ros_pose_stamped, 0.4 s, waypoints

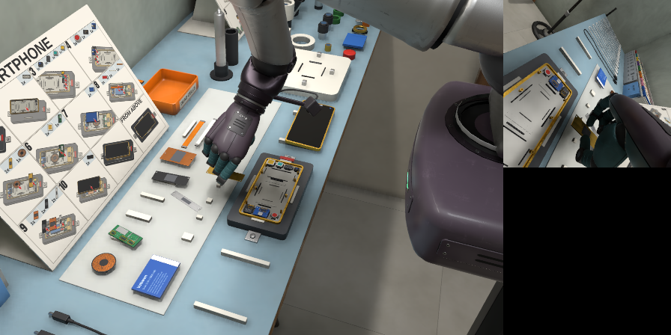R 467 -79 41, 33 1 -95, 0 100 1, 7, tips 18 31 107, 18 62 108, 7 45 65, -10 41 58, -21 41 53. Camera 189 556 674, 25 -71 -66, -94 -34 1
pose: {position: {x: 0.4669, y: -0.0790, z: 0.0412}, orientation: {x: -0.002, y: 0.986, z: 0.003, w: 0.165}}
gripper: {position: 0.0072}
thumb: {thumb_x: 0.0177, thumb_y: 0.0310, thumb_z: 0.1068}
index: {index_x: 0.0178, index_y: 0.0616, index_z: 0.1083}
middle: {middle_x: 0.0065, middle_y: 0.0449, middle_z: 0.0647}
ring: {ring_x: -0.0103, ring_y: 0.0414, ring_z: 0.0576}
little: {little_x: -0.0214, little_y: 0.0410, little_z: 0.0525}

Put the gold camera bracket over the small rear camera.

pose: {position: {x: 0.3943, y: -0.1504, z: 0.0377}, orientation: {x: -0.002, y: 0.986, z: 0.004, w: 0.166}}
gripper: {position: 0.0000}
thumb: {thumb_x: 0.0184, thumb_y: 0.0349, thumb_z: 0.1051}
index: {index_x: 0.0183, index_y: 0.0571, index_z: 0.1063}
middle: {middle_x: 0.0065, middle_y: 0.0449, middle_z: 0.0648}
ring: {ring_x: -0.0105, ring_y: 0.0416, ring_z: 0.0573}
little: {little_x: -0.0209, little_y: 0.0410, little_z: 0.0525}
